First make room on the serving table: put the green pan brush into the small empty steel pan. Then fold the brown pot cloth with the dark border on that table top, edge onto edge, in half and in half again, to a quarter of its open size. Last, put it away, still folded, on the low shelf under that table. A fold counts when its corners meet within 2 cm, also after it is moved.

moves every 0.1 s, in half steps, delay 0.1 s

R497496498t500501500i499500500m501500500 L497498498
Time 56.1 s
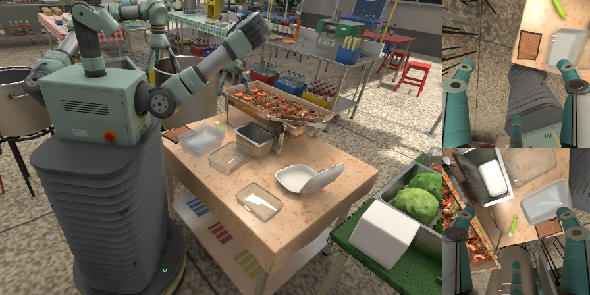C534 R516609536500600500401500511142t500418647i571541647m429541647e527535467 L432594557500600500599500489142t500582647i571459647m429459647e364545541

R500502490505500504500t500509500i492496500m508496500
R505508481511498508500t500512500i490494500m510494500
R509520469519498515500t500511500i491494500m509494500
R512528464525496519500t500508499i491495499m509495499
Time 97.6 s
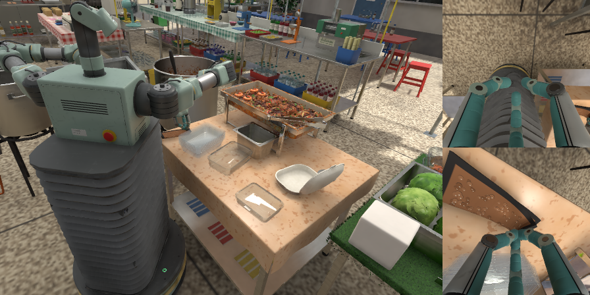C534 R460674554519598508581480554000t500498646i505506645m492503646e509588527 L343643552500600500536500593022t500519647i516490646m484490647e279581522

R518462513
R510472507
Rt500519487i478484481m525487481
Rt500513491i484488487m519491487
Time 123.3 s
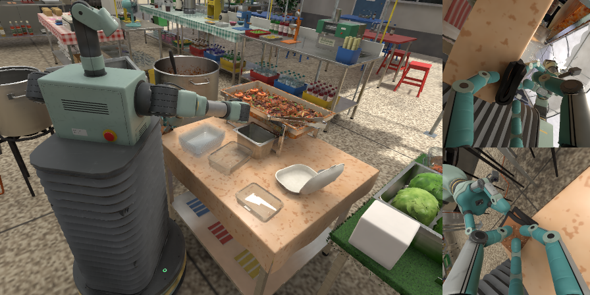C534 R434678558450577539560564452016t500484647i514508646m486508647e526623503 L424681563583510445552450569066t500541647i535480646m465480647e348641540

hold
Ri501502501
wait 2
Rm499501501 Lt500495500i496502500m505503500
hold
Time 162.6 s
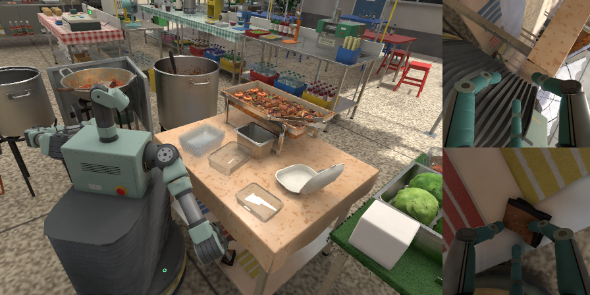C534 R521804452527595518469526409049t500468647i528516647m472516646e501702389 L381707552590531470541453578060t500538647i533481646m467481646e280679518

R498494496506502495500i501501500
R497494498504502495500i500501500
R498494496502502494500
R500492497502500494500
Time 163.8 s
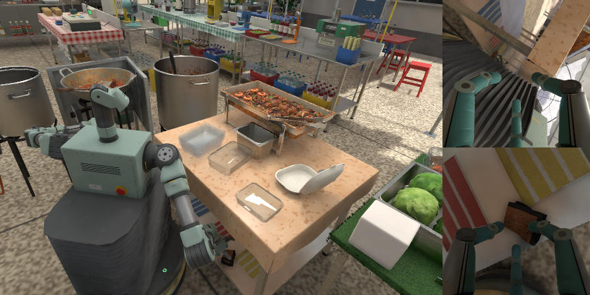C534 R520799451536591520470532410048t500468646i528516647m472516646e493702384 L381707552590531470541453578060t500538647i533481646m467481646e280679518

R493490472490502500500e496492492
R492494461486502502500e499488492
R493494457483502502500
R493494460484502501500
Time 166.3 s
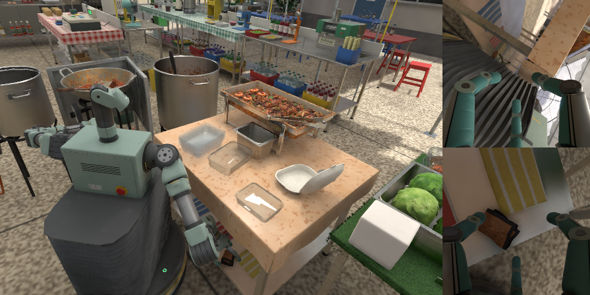C534 R527793442551585490488496401114t500434647i556533646m444533647e497705388 L381707552590531470541453578060t500538647i533481646m467481646e280679518

R521496506480488487500e499524522
R521498506482488487500
R520500507482488487500
R518502506484488488500
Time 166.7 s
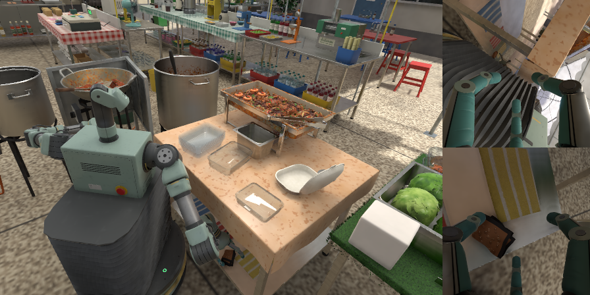C534 R531792443559580485495485401114t500434647i556533646m444533647e497708392 L380707552590531470541453578060t500538647i533481646m467481646e280679518

R515504507486490492500
R513506502492494494500
R512508501495498496500
R507510500
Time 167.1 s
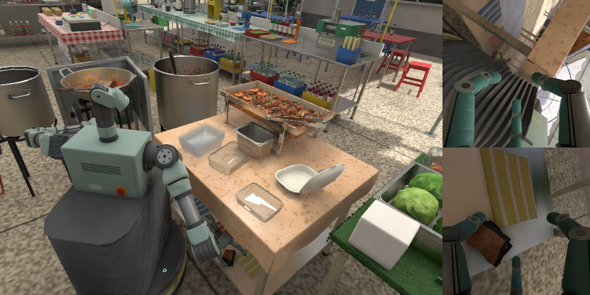C534 R534793444563575482499478402114t500434647i556533646m444533647e498711395 L381708552590531470541453578060t500538647i533481646m467481646e280679518

R506510502
R504508501
hold
hold
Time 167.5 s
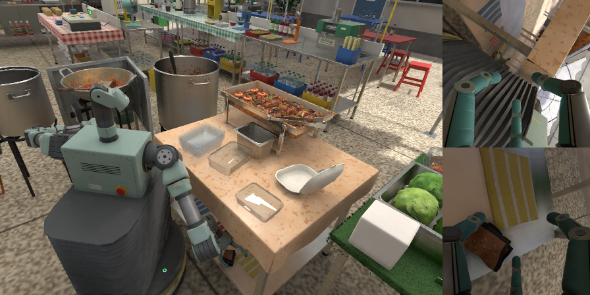C534 R535795444564575482499477403114t500434647i556533646m444533647e498712396 L381707552590531470541453578060t500538647i533481646m467481646e280679518

hold
R497508498500498500500t500506500i495497500m504498500
R495518496500496500500t500514500i489493500m510494500
R495524496500494500500i489493500m510494500
R495524496i489493500m510494500
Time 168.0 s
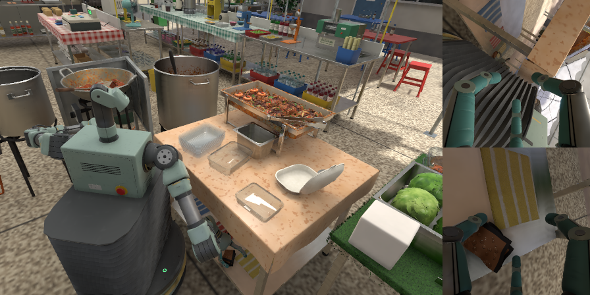C534 R535797444564575482500477403105t500440647i552530646m447531647e498712397 L381707552590531470541453578060t500538647i533481646m467481646e280679518

R495518496500496503500i489494500m510494500
R494512498500496503500t500502500i490495500m510494500
R496508499502496501500t500504500i495498500m504497500
R496504499502496501500t500507500i497498500m504497500
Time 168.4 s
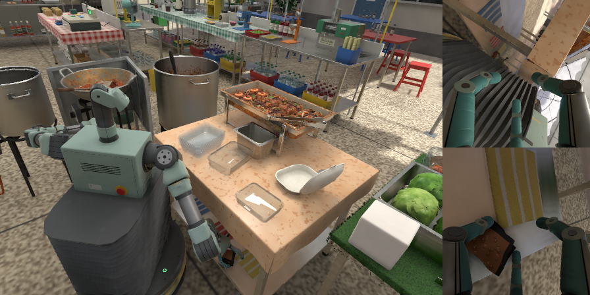C534 R534800444564575484503477403080t500448647i539522646m459524647e499713398 L381707552590531470541453578060t500538647i533481646m467481646e280679518

R497502500503496500500t500502500i497498500m504498500
R497502500503496500500t500508499i488493498m513493498
R496502499503496500500t500514497i480488494m520488494
R496502499503496500500t500517496i479488493m521488493
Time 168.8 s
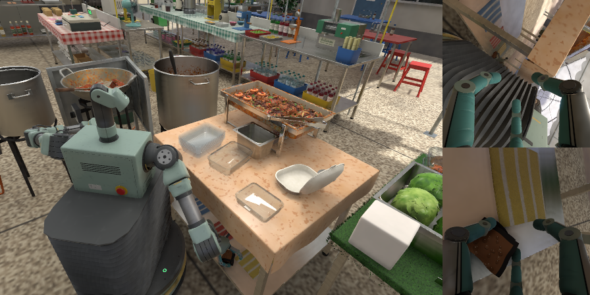C534 R533801444564576487505478402067t500454647i534520646m465520646e499712397 L381707552590531470541453578060t500538647i533481646m467481646e280679518

R497500500503496500500t500513498i486492496m514492496
R497500500503496500500t500506500i495497501m504497501
R497502500503496500500t500501501i501501503m499501503
R497502500503496500500t500500501i503502503m497501503
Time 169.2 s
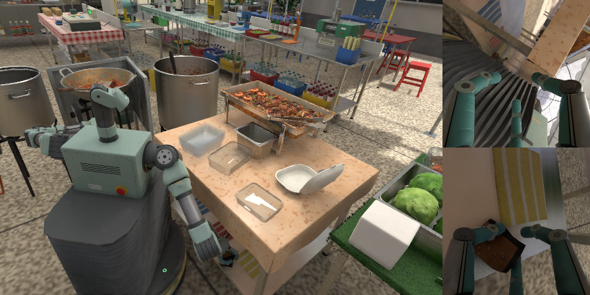C534 R533802444565576489507480402027t500471644i514508641m484509641e499712397 L381707552590531470541453578060t500538647i533481646m467481646e280679518

R497502500503496500500t500499501i502501502m498501502
R498500499503496500500t500499501i503501502m498501502
Ri502501502m498501501
Rt500499501m498501501
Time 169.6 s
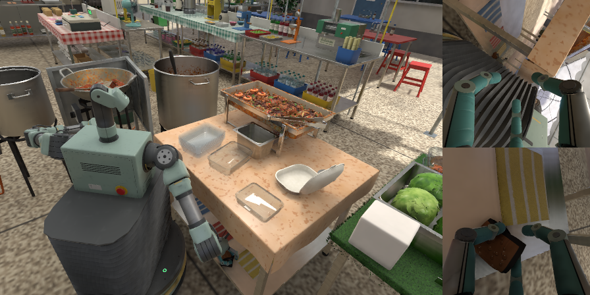C534 R532802444565576492510481402032t500470645i517510644m481511645e500711396 L381707552590531470541453578060t500538647i533481646m467481646e280679518

Ri501501501
Rt500499501i501501501
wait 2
R498498499511500498500
R498496496521500496500
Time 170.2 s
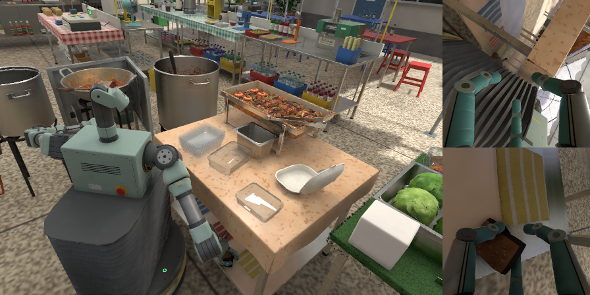C534 R532802444565576493510482402036t500469646i520511646m480512646e500711396 L381707552590531470541453578060t500538647i533481646m467481646e280679518

R498494493526500495500m499501501
R498492493528500493500
R499492494528500493500
R499492492528500493500
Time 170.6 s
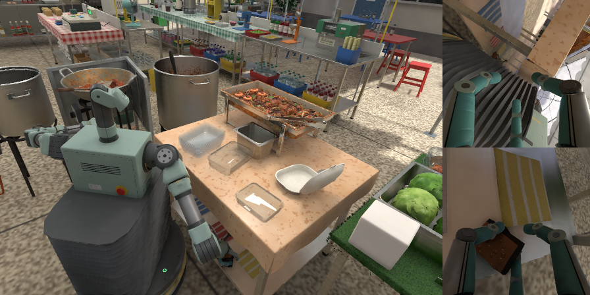C534 R532801444568574504510497401037t500469646i520512646m479512646e499708393 L381707552590531470541453578060t500538647i533481646m467481646e280679518

R498492489524500495500
R497492485516500495500
R495494484510500497500
R493496480e486492482
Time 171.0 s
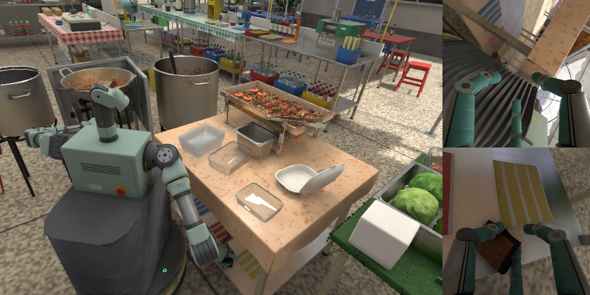C534 R532800442570570513510509401037t500469646i520512646m479513646e497706389 L381707552590531470541453578060t500538647i533481646m467481646e280679518

R493496477
R491498476
R489498474t500496500i511506500m490505500
R489498474t500490500i516509500m486508500
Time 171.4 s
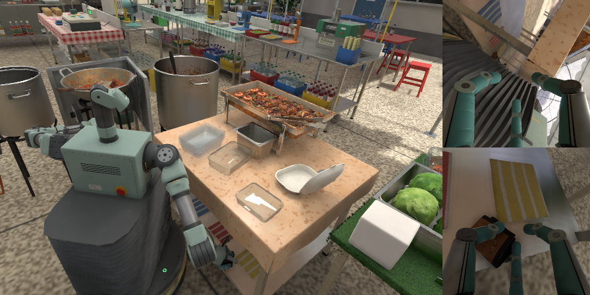C534 R530800438570570514510510401037t500468646i520512646m479513646e495704386 L381707552590531470541453578060t500538647i533481646m467481646e280679518

Rt500491500
hold
hold
R507498498503494500500
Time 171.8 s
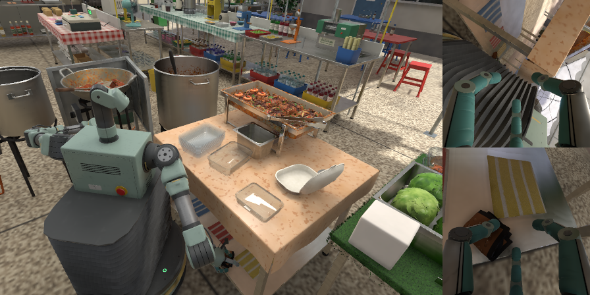C534 R529800435570570514510510401065t500459646i535520646m465520647e494703385 L381707552590531470541453578060t500538647i533481646m467481646e280679518

R513496492503488500500
R523494490504480501500
R527494491507476500500
R529494502510472500500
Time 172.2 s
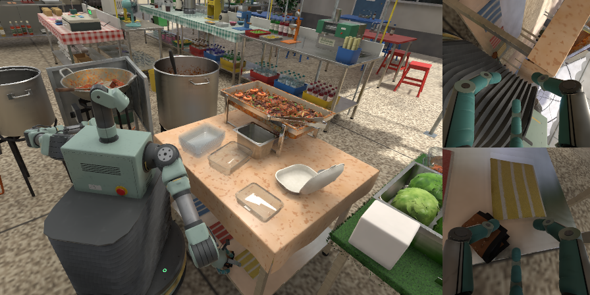C534 R532799435569570521517512402066t500459646i536521646m465520647e497700384 L381707552590531470541453578060t500538647i533481646m467481646e280679518

R525496517513470500500
R525498527513470500500
R524500531513470500500
R520500530510476500500
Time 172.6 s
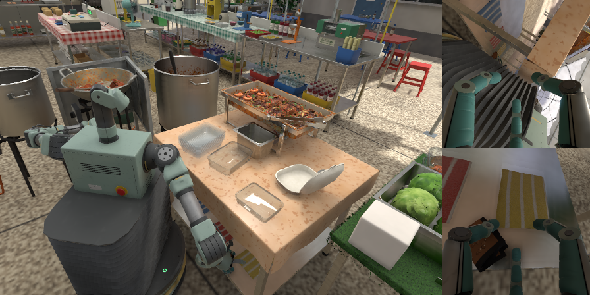C534 R536799438564567537534518408066t500459646i536521646m465520647e503696386 L381707552590531470541453578060t500538647i533481646m467481646e280679518

R515500529507484500500
R510500523504490501500
R507500518
R504500508503498500500
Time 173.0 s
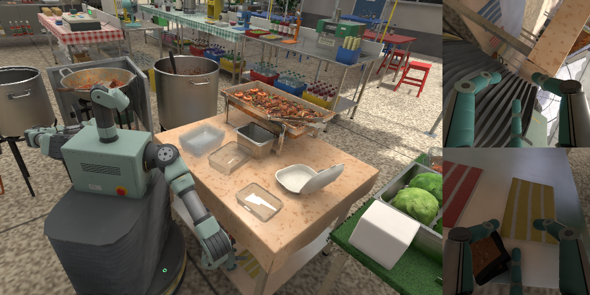C534 R539799443560566546543522412066t500459646i536521646m465520647e507696388 L381707552590531470541453578060t500538647i533481646m467481646e280679518

hold
hold
hold
R494492501
R487488500
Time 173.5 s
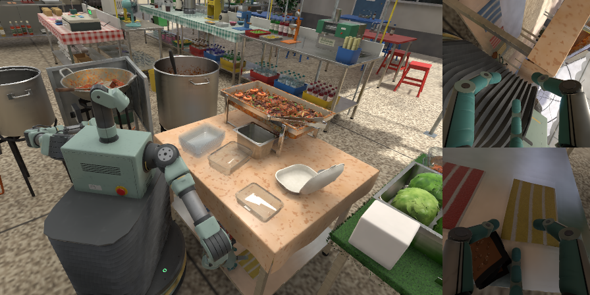C534 R539799444560565547543523413066t500459646i536521646m465520647e507696389 L381707552590531470541453578060t500538647i533481646m467481646e280679518

R482482501
R480480500
R478480499
R478480499
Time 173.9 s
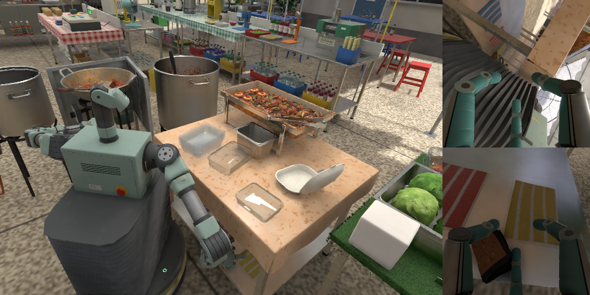C534 R537797444560565547543523413066t500459646i536521646m465520647e507695387 L381707552590531470541453578060t500538647i533481646m467481646e280679518

R477480500
R477478500
R480482500
R484484501
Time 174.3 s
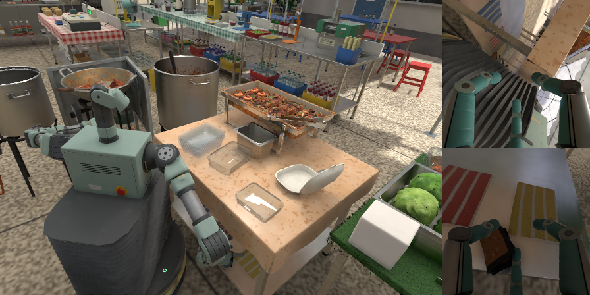C534 R533794444560565547543523413066t500459646i536521646m465520647e506693385 L381707552590531470541453578060t500538647i533481646m467481646e280679518

hold
R496494499
hold
hold
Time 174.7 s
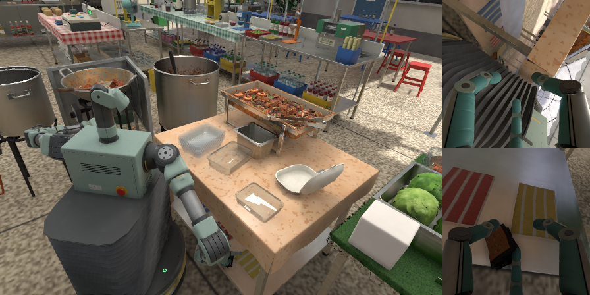C534 R531792444560565547543523413066t500459646i536521646m465520647e505692384 L381707552590531470541453578060t500538647i533481646m467481646e280679518

R500498497505498496500
R496498495510494493500
R494498491518492489500
R493498490522490487500
